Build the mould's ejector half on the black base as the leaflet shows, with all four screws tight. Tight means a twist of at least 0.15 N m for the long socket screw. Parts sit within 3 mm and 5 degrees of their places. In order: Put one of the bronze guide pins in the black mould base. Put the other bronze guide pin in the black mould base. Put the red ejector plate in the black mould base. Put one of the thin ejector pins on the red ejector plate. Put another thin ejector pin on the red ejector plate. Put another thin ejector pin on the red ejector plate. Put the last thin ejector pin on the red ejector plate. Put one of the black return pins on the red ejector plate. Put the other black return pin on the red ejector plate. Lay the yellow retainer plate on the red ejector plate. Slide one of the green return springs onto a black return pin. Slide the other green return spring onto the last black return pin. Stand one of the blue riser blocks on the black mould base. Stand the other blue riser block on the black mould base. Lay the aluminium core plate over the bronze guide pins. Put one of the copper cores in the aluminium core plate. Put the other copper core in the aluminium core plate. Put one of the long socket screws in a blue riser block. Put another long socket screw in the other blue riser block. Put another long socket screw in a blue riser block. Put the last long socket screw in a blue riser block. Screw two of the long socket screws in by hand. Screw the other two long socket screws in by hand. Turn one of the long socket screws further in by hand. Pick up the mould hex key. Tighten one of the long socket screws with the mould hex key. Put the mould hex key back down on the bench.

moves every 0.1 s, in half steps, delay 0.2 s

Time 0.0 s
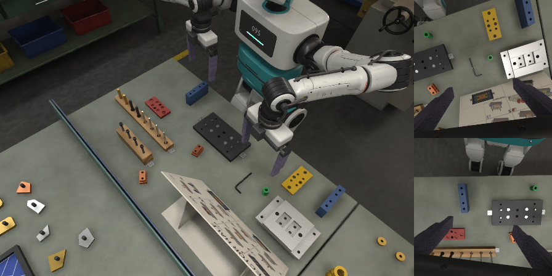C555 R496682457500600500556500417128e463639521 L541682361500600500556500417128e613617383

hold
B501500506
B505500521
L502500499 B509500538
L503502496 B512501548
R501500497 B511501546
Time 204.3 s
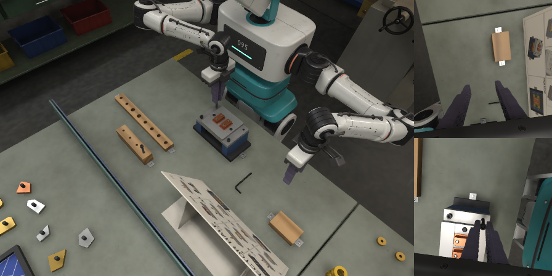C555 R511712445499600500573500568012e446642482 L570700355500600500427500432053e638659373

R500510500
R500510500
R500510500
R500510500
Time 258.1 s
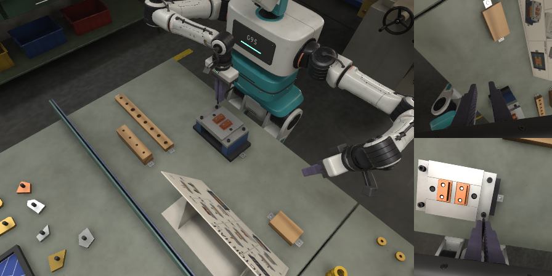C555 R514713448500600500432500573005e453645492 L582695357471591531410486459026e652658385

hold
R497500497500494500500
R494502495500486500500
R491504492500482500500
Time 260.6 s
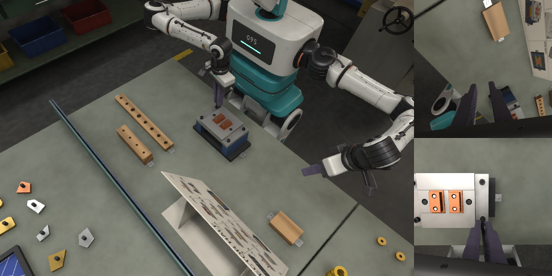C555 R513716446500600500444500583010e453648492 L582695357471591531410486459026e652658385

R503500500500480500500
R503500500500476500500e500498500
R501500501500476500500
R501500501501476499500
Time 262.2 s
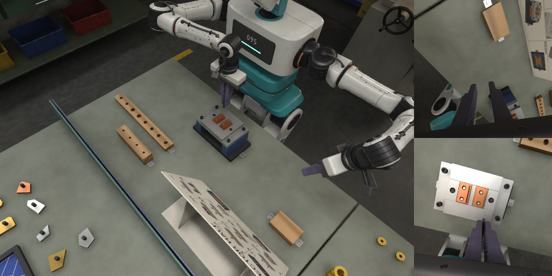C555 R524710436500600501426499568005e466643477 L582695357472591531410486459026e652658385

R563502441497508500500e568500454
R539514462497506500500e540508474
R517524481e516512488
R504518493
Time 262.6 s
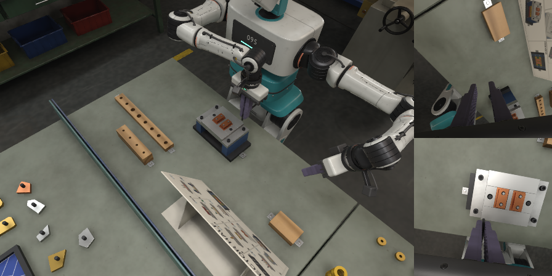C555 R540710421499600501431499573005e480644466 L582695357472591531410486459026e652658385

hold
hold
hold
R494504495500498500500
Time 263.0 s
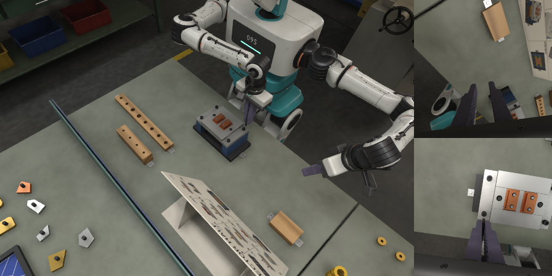C555 R541713420500600500432500573005e481645465 L582695357471591531410486459026e652658385

R488506489500494500500
R490508491
R496510496
R499508499
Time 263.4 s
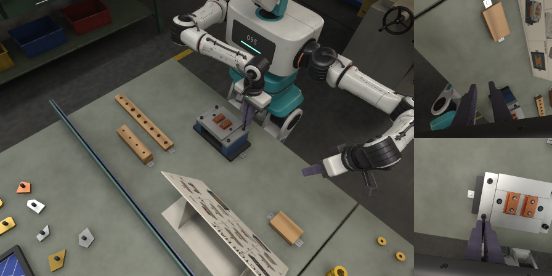C555 R539714418500600500430500571005e480646465 L582695357471591531410486459026e652658385

R500506500
R500506500
hold
R500504500
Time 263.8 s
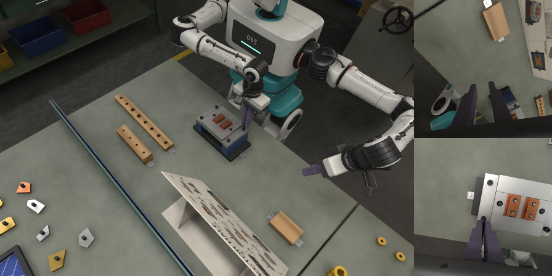C555 R539716418500600500430500571005e480647465 L582695357471591531410486459026e652658385

hold
hold
hold
R500500500500512500500
R501500499500524500500
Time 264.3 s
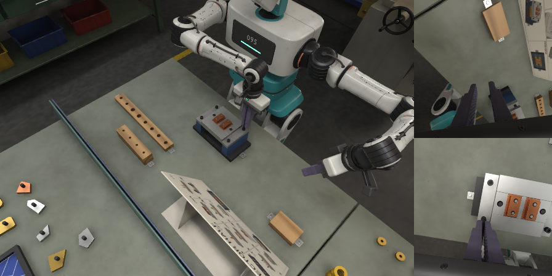C555 R539716418500600500430500571005e480647465 L582695357471591531410486459026e652658385

R501500499500530500500
R501500499500532500500
R501500499500534500500
R501500499500530500500e501490501
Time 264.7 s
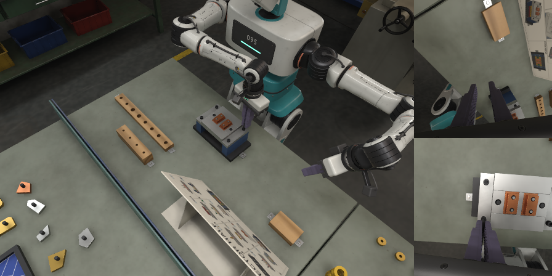C555 R539716418500600500442500582006e480647465 L582695357471591531410486459026e652658385

R501500499500520500500
hold
hold
R501500499501516501500
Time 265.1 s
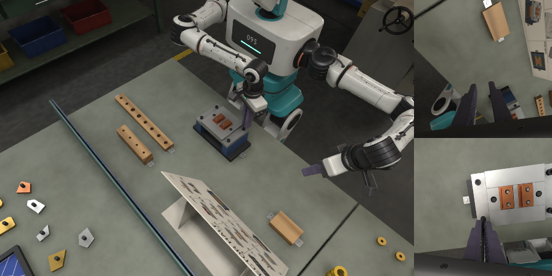C555 R539716418500600499456501590008e480645465 L582695357471591531410486459026e652658385

R501500496503528500500
R503500497501522499500
R503500497
hold
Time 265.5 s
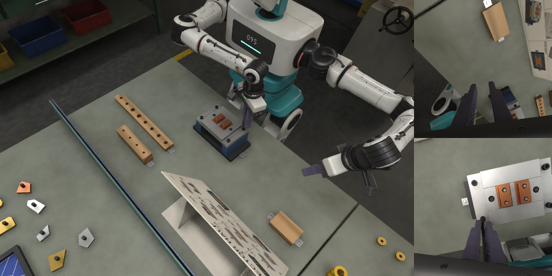C555 R539716418500600500467500594010e481645465 L582695357471591531410486459026e652658385

hold
R503500497500490500500
R501500499500478500500
R503500500500474500500
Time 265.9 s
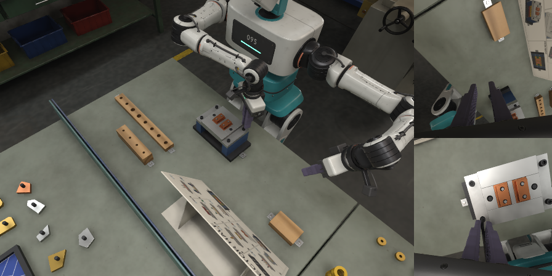C555 R539716418500600500464500593010e481645465 L582695357471591531410486459026e652658385

R501500501500472500500
R501500501500472500500
R500500503500474500500
R500500503500484500500
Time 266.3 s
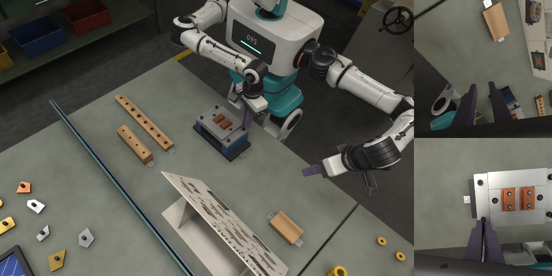C555 R539716418500600500445500584006e480647465 L582695357471591531410486459026e652658385

R501498501
R501492501
R500486500e500488503
R488480489500498500500e499486504
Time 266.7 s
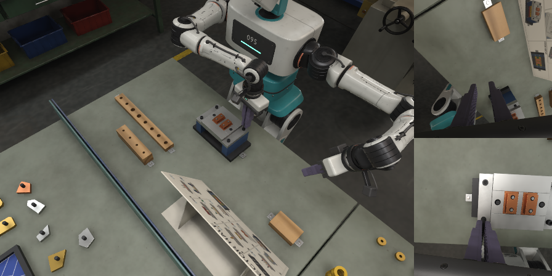C555 R539716418500600500440500580005e480647465 L582695357471591531410486459026e652658385

R470478473500494500500e496490504
R451484456500490500500
R442496445500488500500
R451506456500490500500
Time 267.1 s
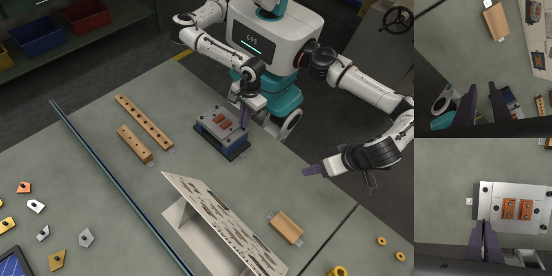C555 R533712413500600500436500577005e480645466 L582695357471591531410486459026e652658385

R467510471499494501500
R485508487499496501500
hold
R501500499
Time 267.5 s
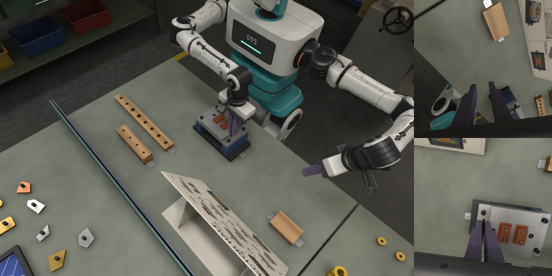C555 R525713406500600500432500573005e479647465 L582695357471591531410486459026e652658385

hold
hold
R499500499499508501500
R498502496499514501500
R497502495499516501500
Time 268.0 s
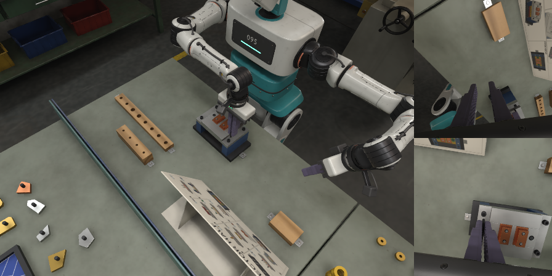C555 R525713406500600500432500574005e480647465 L582695357471591531410486459026e652658385

R497502495497518503500
R497502495497518503500
R498502496497518503500
R498502496499518501500e506490500
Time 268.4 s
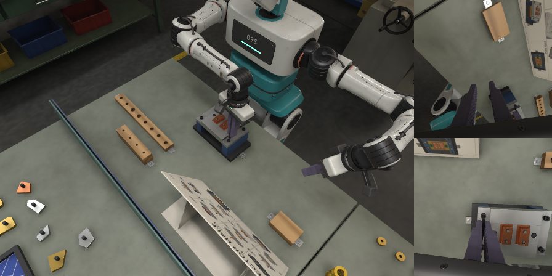C555 R525714404498600498443500582005e480647465 L582695357471591531410486459026e652658385

R498502496499516501500
R498504496499510501500
R499508499499506501500
R499508499
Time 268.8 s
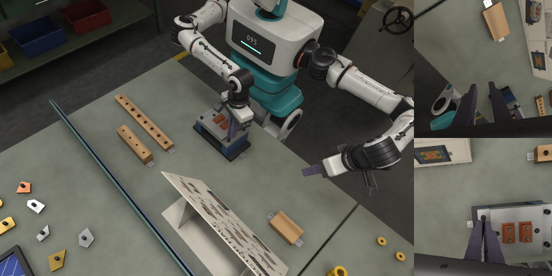C555 R524714404496600497453500588005e481646465 L582695357471591531410486459026e652659385

R499506499
R500508500
hold
R500510500
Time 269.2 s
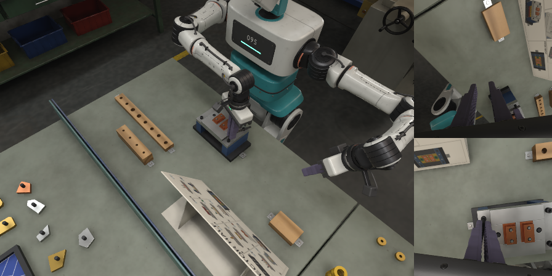C555 R524715403495600497455501589005e481646465 L582695357471591531410486459026e652659385

hold
hold
hold
R503500500501512499500
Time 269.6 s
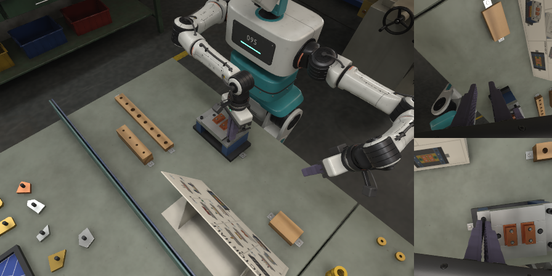C555 R524716403495600497455501589005e481647465 L582695357471591531410486459026e652659385

R503500500501526499500
R501500499500530500500
R501500499500530500500
R501500499501528499500
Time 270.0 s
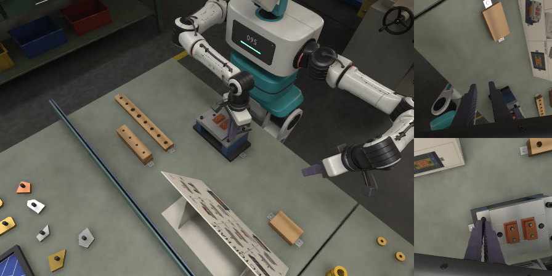C555 R524716403495600498469500595005e482647464 L582695357471591531410486459026e652659385

R501500499501526499500
R503500500500516500500
hold
hold
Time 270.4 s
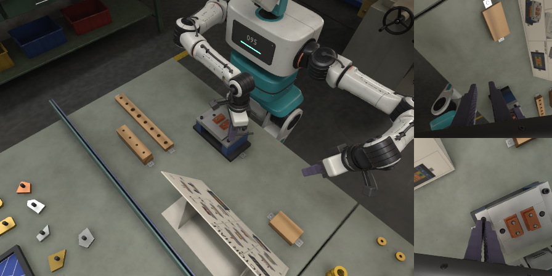C555 R524716403495600499486500599005e483647464 L582695357471591531410486459026e652659385

R503500500501512499500
R503500500501524499500
R503500500500526500500e503496500
R503500500500526500500
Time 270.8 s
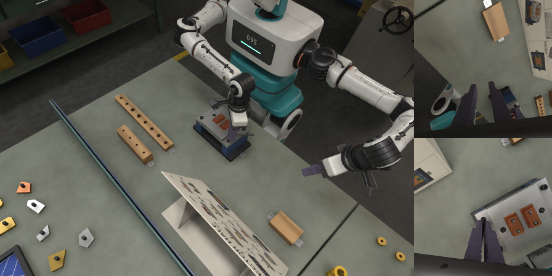C555 R524716402495600500495500600005e483647463 L582695357471591531410486459026e652659385

R503500500501520499500
R503500500501512499500
R503500503500508497500
R503500503499508499500
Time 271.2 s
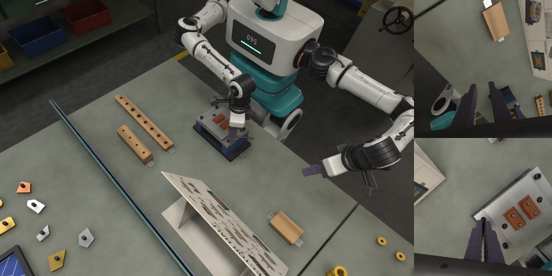C555 R524716402494600501510500599005e484646463 L582695357471591531410486459026e652658385

R504500501501510499500
R504500501503510500500
R504500501501516499500
R504500501500524497500e503492500
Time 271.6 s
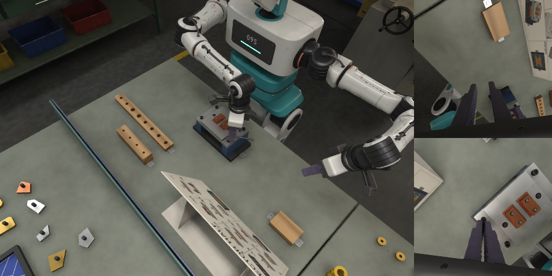C555 R524716402494600501518500598005e484646463 L582695357471591531410486459026e652658385

R504500501500526497500
R504500501501526499500
R504500501501528499500
R504500501501526499500
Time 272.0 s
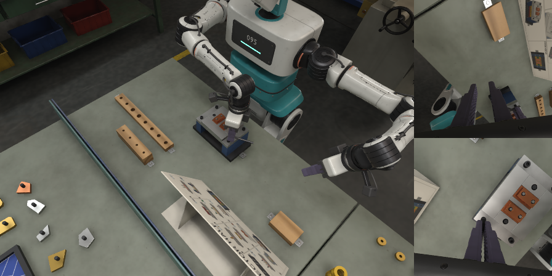C555 R524716402495600501536501593005e485645463 L582695357471591531410486459026e652658385

R506500502501520499500
R504498504501514499500
R504498504501510499500e499508499
R504498504501508499500
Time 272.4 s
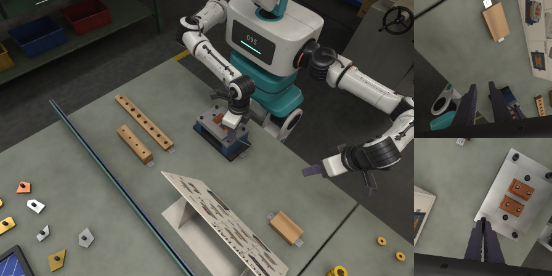C555 R524716401495600502550501587005e486645462 L582695357471591531410486459026e652658385

R504496504503508497500e499512499
R504496504503508497500
R504498504501508499500
R504498504501510499500
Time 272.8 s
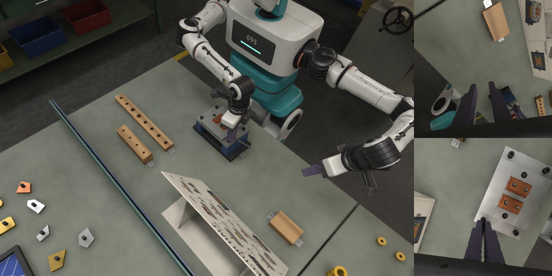C555 R524716401495600502555501583006e485647462 L582695357471591531410486459026e652659385

R504498504501510499500
R504498504501510499500
R504498504501508499500
R504498504503510497500
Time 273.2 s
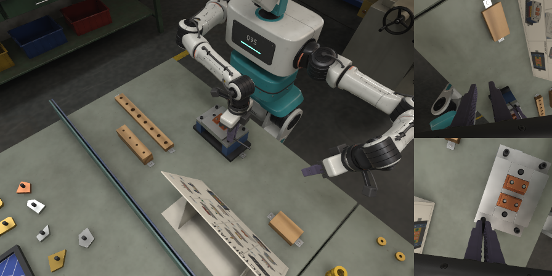C555 R524716401495600502562502579006e485647462 L582695357471591531410486459026e652659385

R504498504503516497500e500512497
R504498504501522499500
R504498504501520499500
R506498505503512497500
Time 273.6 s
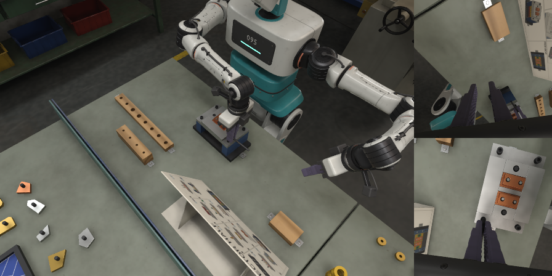C555 R524716401496600502571501571006e485648462 L582695357471591531410486459026e652658385

R506498505503508497500
R506498505503508497500
R506498505501510499500e500512497
R506498505501510499500
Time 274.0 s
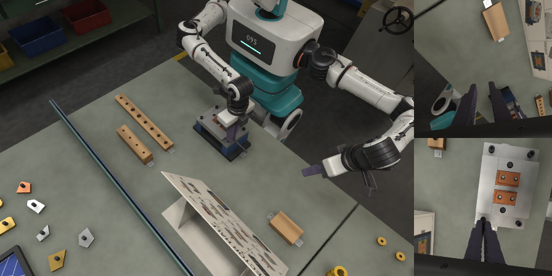C555 R524716401496600503576501565006e485649462 L582695357471591531410486459026e652658385

R506498505503516497500
R504498504503522497500
R504498504503520497500
R506498505503514497500
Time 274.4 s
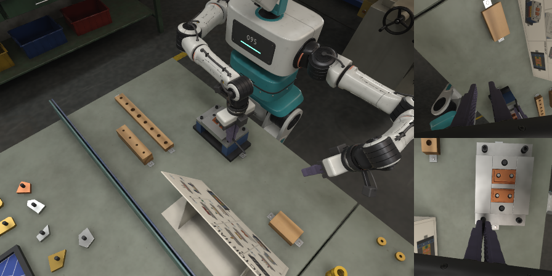C555 R523716401497600503584501555006e485650462 L582695357471591531410486459026e652658385

R506500505503510497500
R506500505503508497500
R506500505503508497500
R504500504501508499500
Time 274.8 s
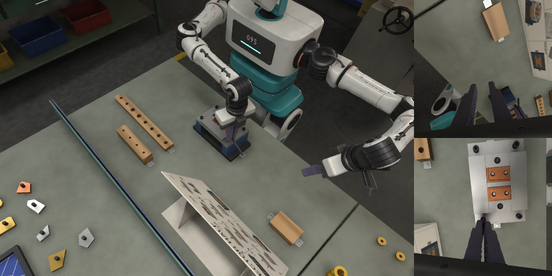C555 R523716400497600503588501547006e485650462 L582695357471591531410486459026e652658385

R504500504501510499500
R504500504503510497500
R504500504503508497500
R504500504503508500500
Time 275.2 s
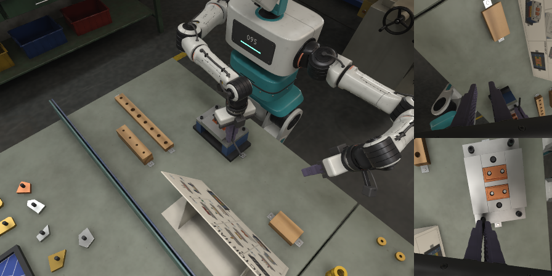C555 R523716400498600503591501541006e485650462 L582695357471591531410486459026e652658385

R504500504503510500500
R504500504503510497500
R504498504501516496500
R502500504501524499500
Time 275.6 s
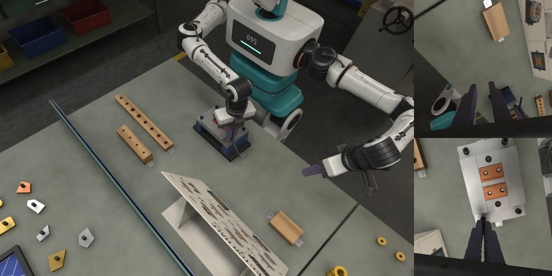C555 R523716400498600504594501534006e485651462 L582695357471591531410486459026e652658385

R502500504501526499500
R502502504501526499500
R502502504503528497500
R500502503503526497500e500496500
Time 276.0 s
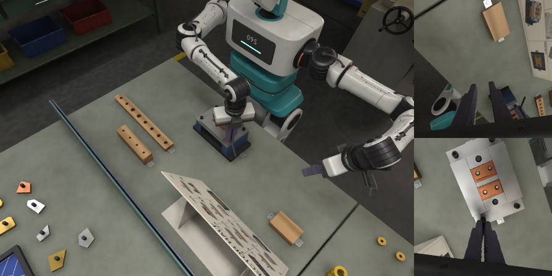C555 R523716400499600503599501516006e484651462 L582695357471591531410486459026e652658385

R502502504501520499500
R502502504501514499500
R503502503501510499500
R503502503503508500500
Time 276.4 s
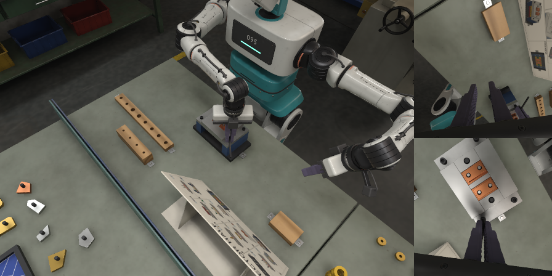C555 R522716400500600504600500500006e484650462 L582695357471591531410486459026e652658385

R503502503503508500500
R502502504501510499500
R500502503500516497500
R500502503501522499500
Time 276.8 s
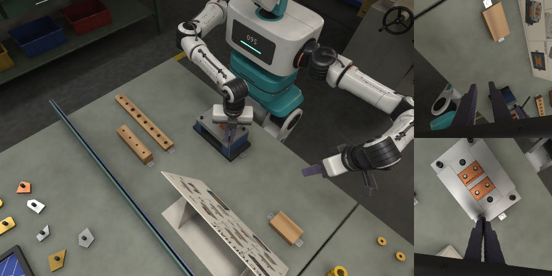C555 R522716400500600504600501493006e484650462 L582695357471591531410486459026e652658385

R500502503501520499500
R501502501501512499500
R501502501501510499500
R501502501501510499500
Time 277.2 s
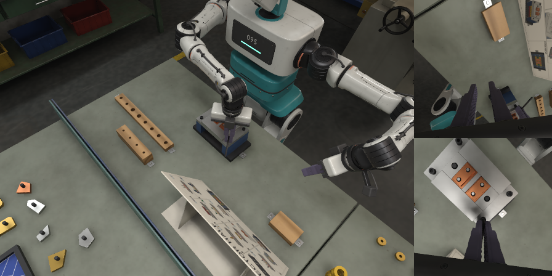C555 R522716400501600504598500480005e483650463 L582695357471591531410486459026e652658385

R501502501501508499500
R501502501501508499500
R501502501500508500500
R501500501500508500500
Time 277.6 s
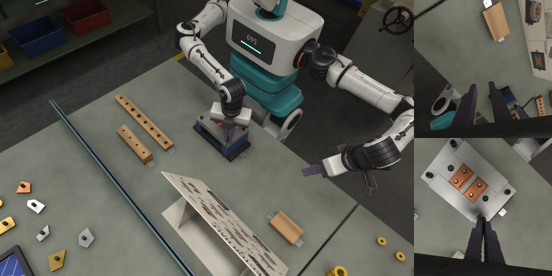C555 R522716400502600504596500473005e483650463 L582695357471591531410486459026e652658385

R501500501501510499500
R500500503501510499500
R501500501500508500500
R501500501500510500500
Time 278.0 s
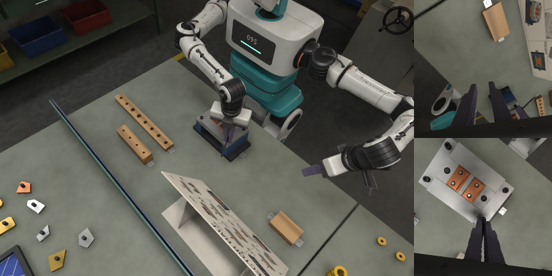C555 R521716400502600504594500466005e483650463 L582695357471591531410486459026e652658385

R499500501501516499500
R499500501501522499500
R499500501500516500500
hold
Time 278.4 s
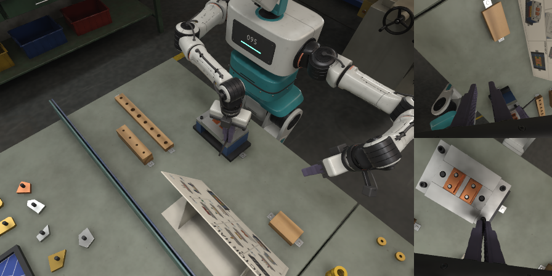C555 R521716400502600504589500455005e483650463 L582695357471591531410486459026e652658385

hold
R500500500501512499500e500490503
R499500501501524499500
R499500501500526500500
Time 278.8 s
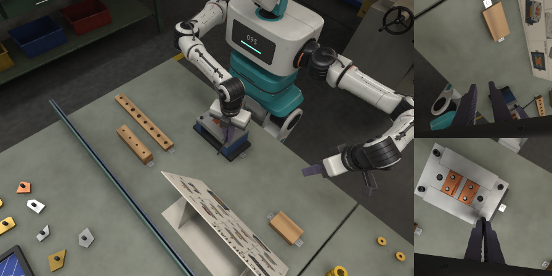C555 R521716400503600504586500450005e482649463 L582695357471591531410486459026e652658385

R499500501500526500500
R499500501500528500500
R500500503500528500500
R500500503500528500500
